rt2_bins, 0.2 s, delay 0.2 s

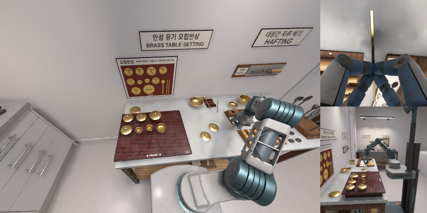R 444 -516 66, 11 -23 -97, 79 -57 23, 2, tips 0 -11 152, 10 0 151, 0 10 152, -10 0 153. Base. Camera 20 156 782, 69 -6 -72, -9 -100 0

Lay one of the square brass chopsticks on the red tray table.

0 122 162 141 124 130 153 255 128 128 128 128 128 128 128 128 128 128 128 128 128 128 128
